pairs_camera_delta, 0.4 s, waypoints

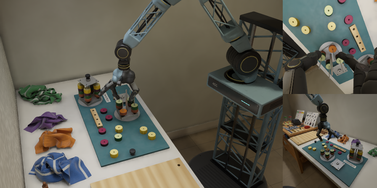R -92 16 1662, -2 84 54, -97 -16 21, 48, tips 0 -37 176, 30 124 157, 0 35 178, -30 125 157. Camera 1104, 0 -84 -55

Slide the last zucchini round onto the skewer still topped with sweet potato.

position x=-30 y=+134 z=-76 rotation rx=+0.4 ry=-11.1 rz=-7.9 grip=+2 thumb thumb_x=+0 thumb_y=-1 thumb_z=+0 index index_x=+0 index_y=+0 index_z=+0 middle middle_x=+0 middle_y=+1 middle_z=+0 ring ring_x=+0 ring_y=+0 ring_z=+0
